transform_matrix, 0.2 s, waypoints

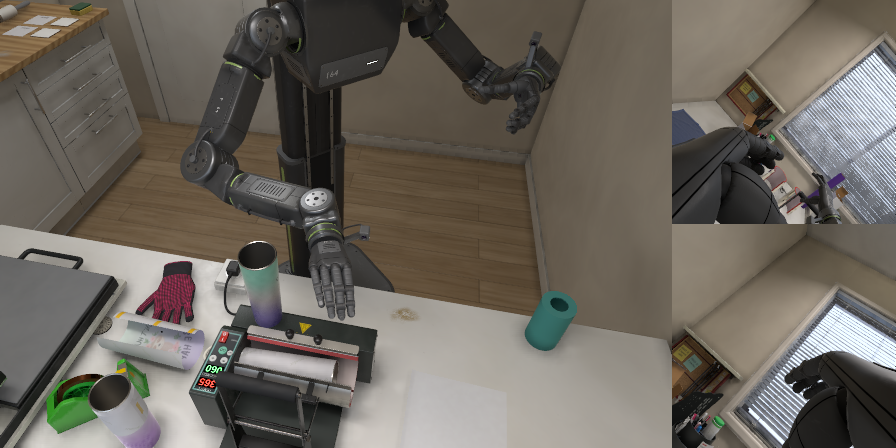R 654 -375 408, 73 -34 -60, 55 -23 80, 81, tips 12 -11 103, 18 90 104, 3 89 106, -11 90 102, -24 87 86. L 498 80 553, -19 -98 -2, -98 19 9, 81, tips 13 10 103, 18 -89 104, 3 -89 105, -11 -90 102, -24 -88 86. Camera 995 -604 994, -61 38 -70, 54 84 0
right matrix: 0.411 0.548 0.728 0.654 0.911 -0.232 -0.340 -0.375 -0.018 0.803 -0.595 0.408; gripper: 0.081; thumb: 0.012 -0.011 0.103; index: 0.018 0.090 0.104; middle: 0.003 0.089 0.106; ring: -0.011 0.090 0.102; little: -0.024 0.087 0.086
left matrix: 0.082 -0.978 -0.193 0.498 -0.032 0.191 -0.981 0.080 0.996 0.086 -0.016 0.553; gripper: 0.081; thumb: 0.013 0.010 0.103; index: 0.018 -0.089 0.104; middle: 0.003 -0.089 0.105; ring: -0.011 -0.090 0.102; little: -0.024 -0.088 0.086

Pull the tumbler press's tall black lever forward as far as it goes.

right matrix: 0.196 0.581 0.790 0.659 0.980 -0.084 -0.181 -0.391 -0.039 0.810 -0.586 0.418; middle: 0.003 0.090 0.106; little: -0.024 0.088 0.085
left matrix: 0.081 -0.978 -0.193 0.499 -0.032 0.191 -0.981 0.079 0.996 0.085 -0.016 0.553
